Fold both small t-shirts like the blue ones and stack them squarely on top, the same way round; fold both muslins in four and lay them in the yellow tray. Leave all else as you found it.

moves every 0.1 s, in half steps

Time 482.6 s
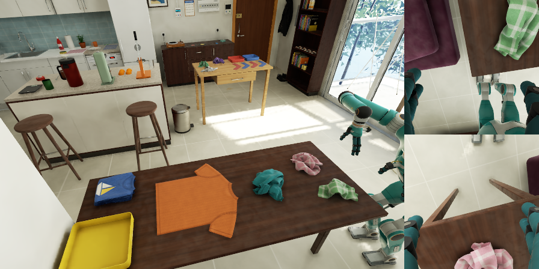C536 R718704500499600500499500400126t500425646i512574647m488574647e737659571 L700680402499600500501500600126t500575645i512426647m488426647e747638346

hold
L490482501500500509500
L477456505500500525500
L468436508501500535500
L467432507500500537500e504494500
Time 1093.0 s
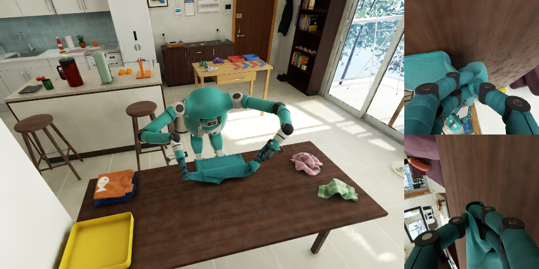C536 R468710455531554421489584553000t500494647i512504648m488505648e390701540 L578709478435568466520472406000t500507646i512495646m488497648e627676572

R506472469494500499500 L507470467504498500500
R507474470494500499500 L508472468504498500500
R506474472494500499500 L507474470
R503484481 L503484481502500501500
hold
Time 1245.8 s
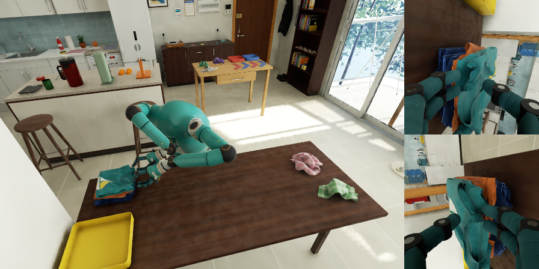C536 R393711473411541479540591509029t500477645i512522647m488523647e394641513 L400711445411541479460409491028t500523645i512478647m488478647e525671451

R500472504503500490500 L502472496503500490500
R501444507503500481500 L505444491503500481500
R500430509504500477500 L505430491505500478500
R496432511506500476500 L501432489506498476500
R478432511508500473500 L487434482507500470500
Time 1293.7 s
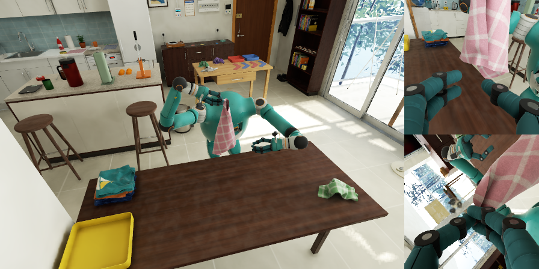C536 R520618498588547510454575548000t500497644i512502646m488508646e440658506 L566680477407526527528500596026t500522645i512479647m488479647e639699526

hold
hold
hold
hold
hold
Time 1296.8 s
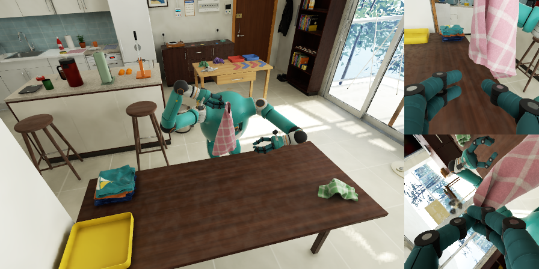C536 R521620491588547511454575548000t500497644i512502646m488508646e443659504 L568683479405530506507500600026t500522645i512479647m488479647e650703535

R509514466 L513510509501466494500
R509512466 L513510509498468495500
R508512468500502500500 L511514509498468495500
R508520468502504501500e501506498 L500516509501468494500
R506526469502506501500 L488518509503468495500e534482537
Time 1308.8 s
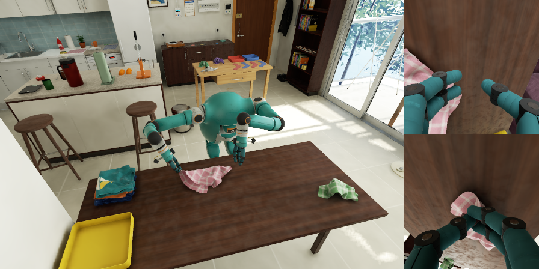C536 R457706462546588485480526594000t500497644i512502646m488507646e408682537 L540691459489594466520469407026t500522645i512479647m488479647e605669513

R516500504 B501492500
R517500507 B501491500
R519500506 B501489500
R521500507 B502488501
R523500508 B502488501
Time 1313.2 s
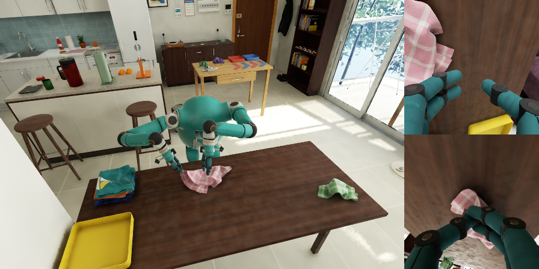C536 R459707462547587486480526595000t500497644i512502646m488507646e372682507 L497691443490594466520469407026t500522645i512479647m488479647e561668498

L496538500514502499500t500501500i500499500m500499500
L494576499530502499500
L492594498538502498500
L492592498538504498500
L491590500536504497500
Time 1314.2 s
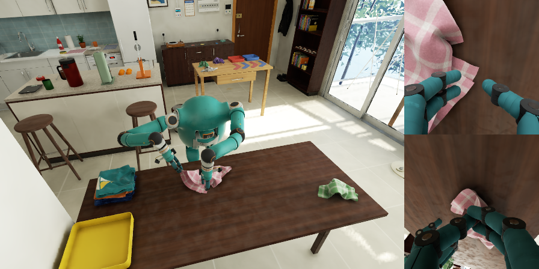C536 R459706462547587486480526595000t500497644i512502646m488507646e372682507 L494721444491599507516509402027t500523645i512478647m488478647e544678498

L500500500
hold
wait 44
L500502500
L499514502501496498500
L498528504499492497500
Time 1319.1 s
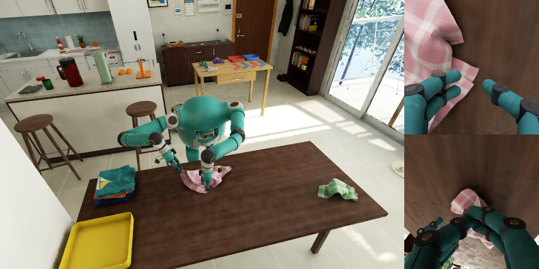C536 R459707462547587486480526595000t500497644i512502646m488507646e372682507 L494723444492599507518509402027t500523645i512478647m488478647e544679498

L498536504498490499500
L501536503499490502500
L500536504500490500500
L498532504498492499500
L498520504
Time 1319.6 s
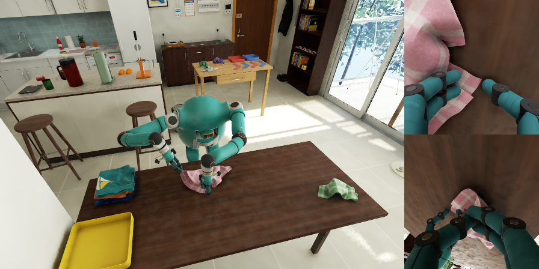C536 R459707462547587486480526595000t500497644i512502646m488507646e372682507 L494732445492600505526507404027t500522645i512478647m488478647e547685498

L500506500500498500500
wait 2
Lt500501501
hold
Lt500500501i500502500m500502500
L501504503t500496500i500506500m500505500
Lt500495500m500505500
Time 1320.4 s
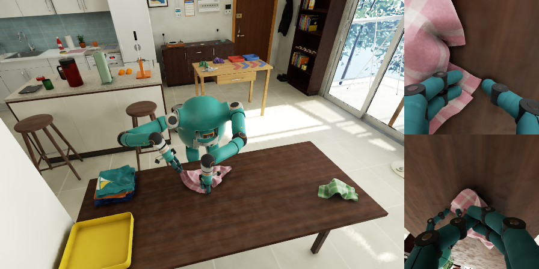C536 R459707462547587486480526595000t500497644i512502646m488507646e372682507 L494732445492600505527507404023t500521646i512481647m488481647e548685498

L500506504i500506500m500505500
L499504506t500495500i500506500m500505500
L499504506t500495500i500506500m500505500
L497504505i500506500m500505500
L497504505t500495500i500506500m500506500
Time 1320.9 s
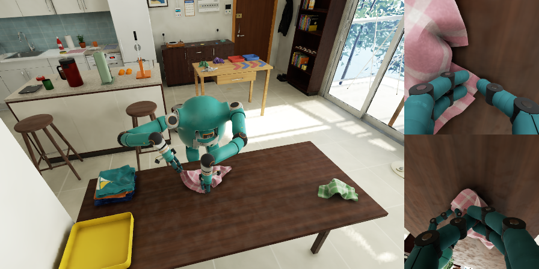C536 R459707462547587486480526595000t500497644i512502646m488507646e372682507 L493732446492600505527507404009t500515645i512489647m488488647e548686498

L499504506t500495500i500506500m500506500
L499504506i500506499m500506499
Lt500495500i500506499m500506499
L498504504t500495500i500506500m500505500
L500504504i500505500m500504500
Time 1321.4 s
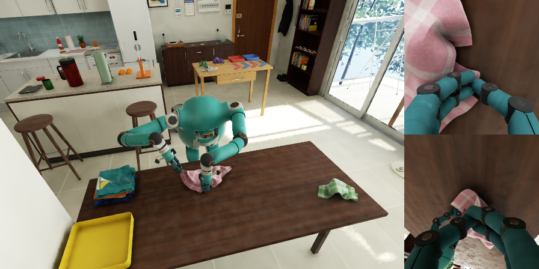C536 R459707462547587486480526595000t500497644i512502646m488507646e372682507 L493732447492600505527507404000t500508645i512497647m488495647e549686498

L500504504t500495500m500504500
Lt500495500m500504500
hold
Lt500498499m500501499
Lt500493497i500506498m500505498
Lt500489495i500509496m500508496
Lt500487494i500510496m500510496
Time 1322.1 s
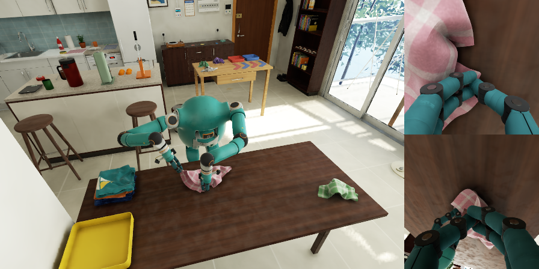C536 R459706462547587486480526595000t500497644i512502646m488507646e372682507 L493732447492600505527507404000t500505646i512499647m488498647e549686498

Lt500488494
hold
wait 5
L503494499
L504486500
L506480501i500509495
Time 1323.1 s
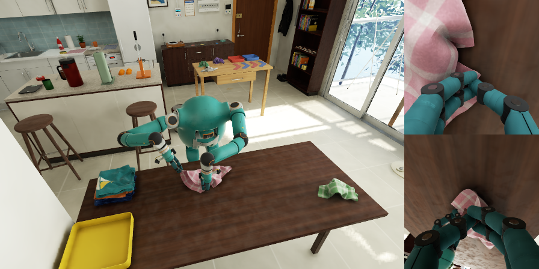C536 R459707462547587486480526595000t500497644i512502646m488507646e372682507 L494731447492600505527507404000t500504645i512499647m488500646e550686498

L506478501
L506478501
L504480500
L502488501
L502494501
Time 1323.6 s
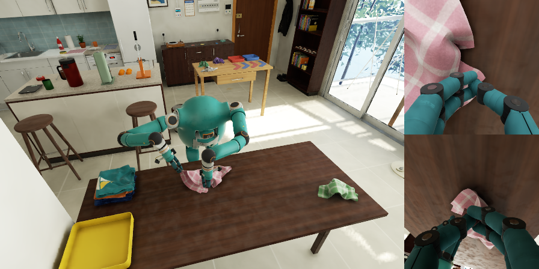C536 R459706462547587486480526595000t500497644i512502646m488507646e372682507 L495726448491599505527507404000t500504645i512499647m488500646e551683497

hold
Lt500501500i500497500m500496500
Li500496500m500495500
Lt500501500
Li500499499m500498500
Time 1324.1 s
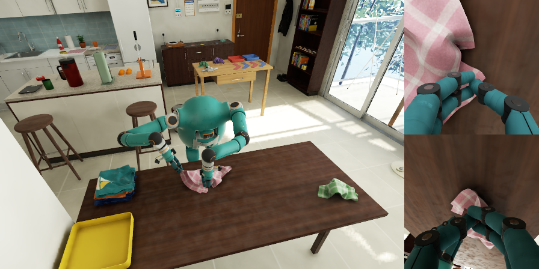C536 R459707462547587486480526595000t500497644i512502646m488507646e372682507 L495726448492599505527507404000t500505645i512496647m488497646e551683497

Lt500499499i500501499m500499500
Li500502499m500501500
Lt500498499
Li500503499
hold
hold
Li500502500
hold
hold
Lt500499500
Li500501500m500499500
hold
Lt500500499i500501499
Li500501499
Lt500499499
Lt500498499i500502499m500501499
hold
hold
Lt500498499m500501500
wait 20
L497510496
L496518495
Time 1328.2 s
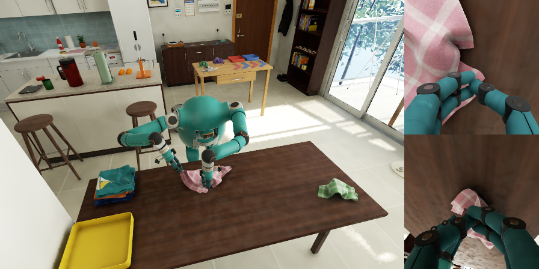C536 R459706462547587486480526595000t500497644i512502646m488507646e372682507 L495727447492600505527507404000t500505644i512497646m488497646e551683497

L496522495
L496520495
L497520494
L498520495
L499512497
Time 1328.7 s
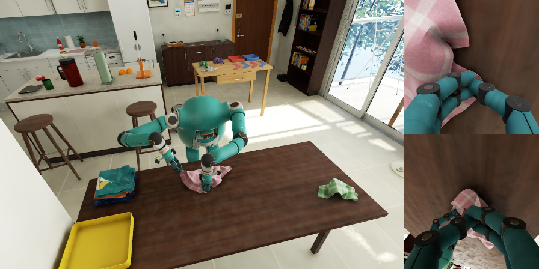C536 R459707462547587486480526595000t500497644i512502646m488507646e372682507 L494732446492599505527508404000t500505644i512497646m488497646e549685498

hold
Lt500495499i500507499m500505499
Lt500491497i500510497m500509498
Lt500489495i500511496m500510496
Lt500489495
hold
Lm500508496
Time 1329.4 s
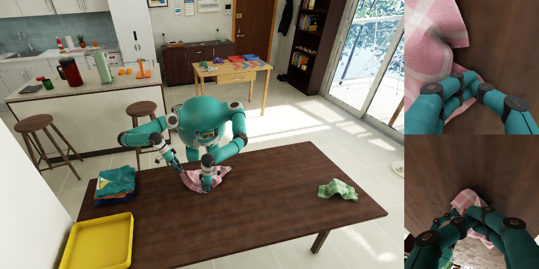C536 R459707462547587486480526595000t500497644i512502646m488507646e372682507 L494732446492600505527507404000t500504645i512499647m488499646e549686498

R489502503502500501500
R476506507503500504500
R465510510503502506500
R462512511503502506500
R462510511503502506500
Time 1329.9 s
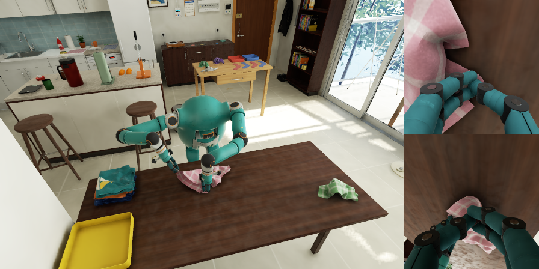C536 R452708464543589488480523595000t500497644i512502646m488507646e368679512 L494732446492599505527507404000t500504645i512499647m488499646e549686498

R462510511503502506500
R460512510
R458516509503500504500
R458518509504500505500
R459518507504500505500
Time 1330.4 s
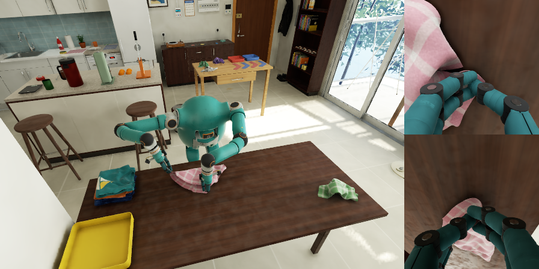C536 R441712467539591490480519596000t500497644i512502646m488507646e364676521 L494732446491599505527507404000t500504645i512499647m488499646e549686498

R459518507503502504500
R458518509503502504500
R469514506
R487506502501500503500
hold
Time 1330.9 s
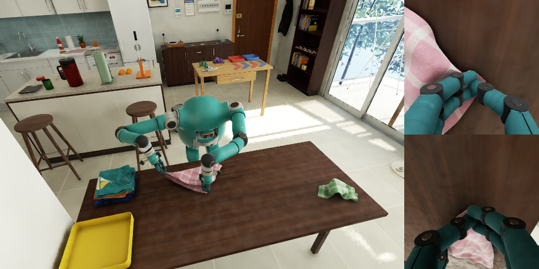C536 R433716468537592491480518596000t500497644i512502646m488507646e362684525 L494732446492600505527507404000t500504645i512499647m488499646e549686498

R500500500
hold
hold
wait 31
L499494497
L500486496
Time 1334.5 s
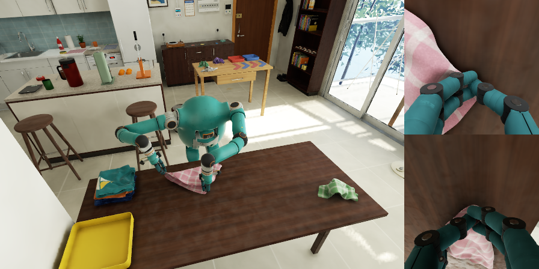C536 R433716468537593491480517596000t500497644i512502646m488507646e362684525 L494731446492600505527507404000t500504645i512499647m488499646e549685498

L500480496
L500482496
L499488497
Lt500501500i500497500m500497500
hold
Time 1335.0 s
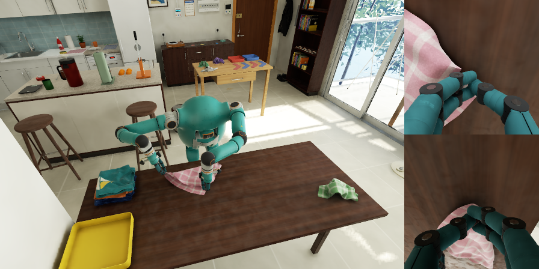C536 R433716468537593491480517596000t500497644i512502646m488507646e362684525 L494728445492600505527507404000t500505645i512497647m488498646e548683498

hold
Lt500498499i500501499m500501499
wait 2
L498492499500492500500t500501500i500498500m500498500
L494480499498478499500t500512501i500488501m500488501
L489472499496470498500t500522501i500484500m500480501
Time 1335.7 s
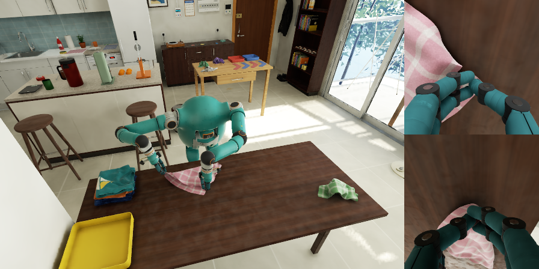C536 R433716468537593491480517596000t500497644i512502646m488507646e362684525 L493726445491600504534507406000t500507645i512494647m488494646e547682498

L489470499495468497500t500522500i500478500m500480500
L488470498496466498500t500516500i500483500m500483500
L489470499496466498500
L491478500496476498500
L496490500498490499500
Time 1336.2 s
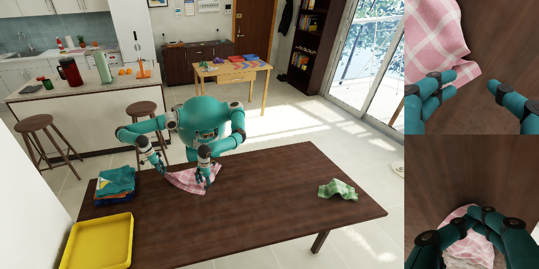C536 R433716468537593491480517596000t500497644i512502646m488507646e362684525 L491719444493600498559503419040t500530646i512472647m488472647e546678498

hold
hold
hold
hold
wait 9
R505502498 L496510498501484498500t500499500i500501500m500501500
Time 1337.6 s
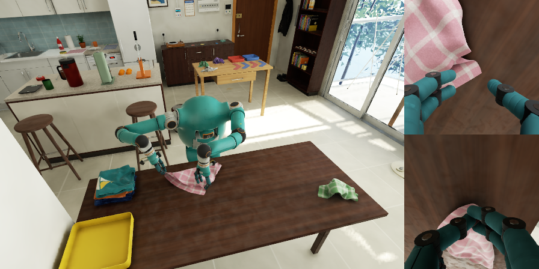C536 R433716468537593491480517596000t500497644i512502646m488507646e362684525 L490719444493600498561503421041t500530646i512472647m488471647e546678498

R512502495 L492522498505470496500
R513500493 L489528499505464496500
R512500495 L489528499505464496500m500501500
R512502495 L489528499504464497500
R512502495 L489526499504468497500
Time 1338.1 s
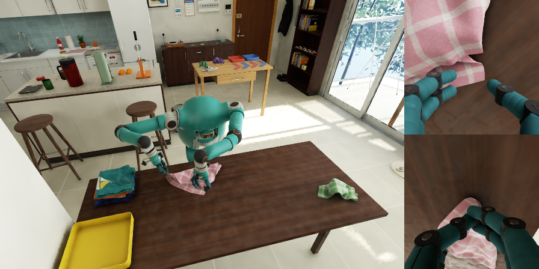C536 R436716467537593491480517596000t500497644i512502646m488507646e363680523 L488726444496600501583504445040t500529646i512472647m488472647e540680498

L496524500504480497500
R503500499 L497524501
L500524500
L500522500
L500514500
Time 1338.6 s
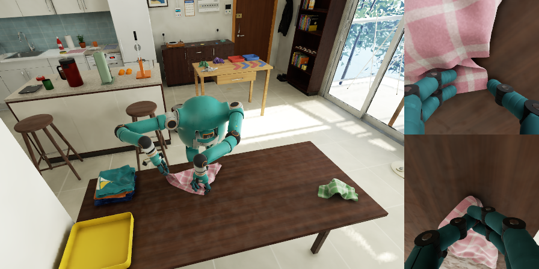C536 R437716466537593491480517596000t500497644i512502646m488507646e363679522 L487732444497600502586503450039t500529646i512472647m488472647e538683499

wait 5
Lt500499500
hold
hold
hold
L501502498t500495500i500505500m500504500
Li500506500m500505500
L501502498499500502500t500495500m500505500
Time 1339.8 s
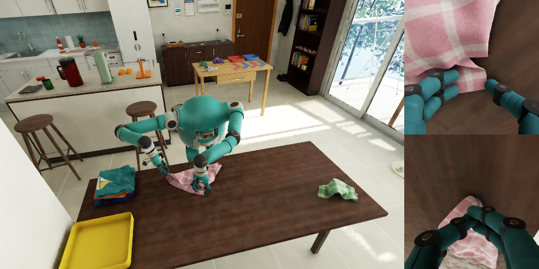C536 R437716466537593491480517596000t500497644i512502646m488507646e363679522 L488732444497600502586503450032t500525646i512476647m488476647e538683499

Lt500495500i500506500m500505500
L503502499t500495500i500506500m500505500
L503502499t500495500i500506500m500505500
Lt500495500i500506500m500505500
L501502498t500495500i500506500m500505500
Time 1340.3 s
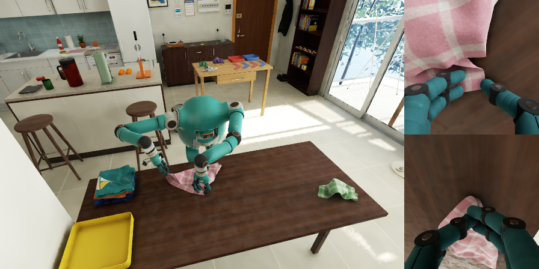C536 R437716466537593491480517596000t500497644i512502646m488507646e363679522 L488732443497600501586503450019t500519646i512484647m488483647e539683499

L501502498t500495500i500506500m500505500
L501502498t500495500i500506500m500505500
L503502499t500495500i500506500m500505500
L503502499t500494500i500506500m500505500
L501502498t500494500i500506500m500505500
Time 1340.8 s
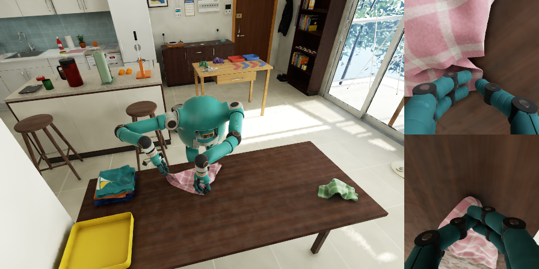C536 R437716466537593491480517596000t500497644i512502646m488507646e363679522 L489732443497600501586503450004t500512646i512493647m488490647e539683499

L501502498t500494500i500506500m500505500
L501502498t500494500i500506500m500505500
L503502499t500494500m500505500
Lt500494499i500504499m500505500
Lt500494499m500506500
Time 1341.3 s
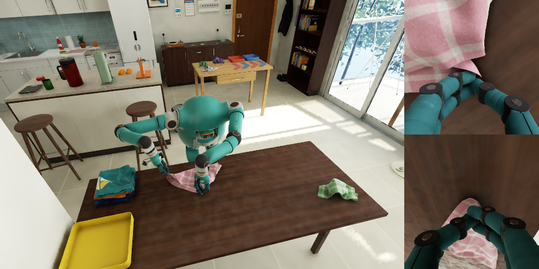C536 R437716466537593491480517596000t500497644i512502646m488507646e363679522 L489732443497600502586504450000t500506646i512497648m488496647e539683499

Lt500494497i500506497m500503498
L501504498t500490495i500509496m500506497
Lt500488494i500511495m500508495
hold
hold
Li500508496
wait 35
L500500500
L500492500
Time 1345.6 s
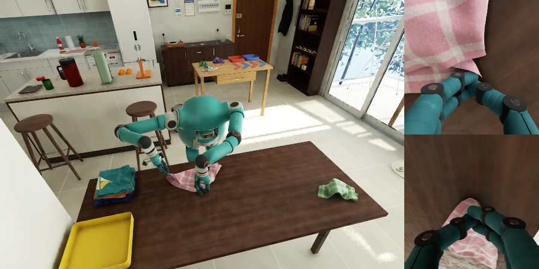C536 R437716466537593491480517596000t500497644i512502646m488507646e363679522 L489733443497600502586504450000t500502645i512500646m488497646e539683499

L500484500
L498478499
L500480500
L499488502
L500496500t500503500i500496500m500499500
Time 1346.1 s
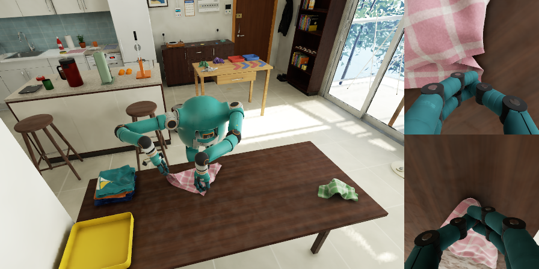C536 R437716466537593491480517596000t500497644i512502646m488507646e363679522 L489728443497600502586504450000t500502645i512500646m488497646e539680498

hold
Lm500499500
Lt500497499i500501499m500503499
Lt500498500i500500499m500502499
Lt500499500i500499500
Lt500501500
Li500499501
hold
Li500499500
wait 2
Lt500500499
hold
L497500501t500507501i500492502m500495501e493508501
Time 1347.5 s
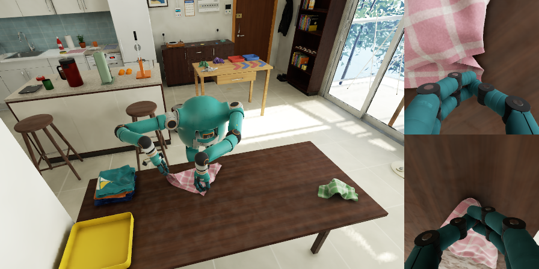C536 R437716466537593491480517596000t500497644i512502646m488507646e363679522 L489728443497600502586504450000t500504644i512498645m488496646e539680499

L494500503499498497500t500519502i500480502m500485501e492506502
L494500503t500523502i500473502m500480501
L494500503499498497500t500522500i500478500m500480500
L494500503499498497500t500513500m500486500
L494500503499498497500
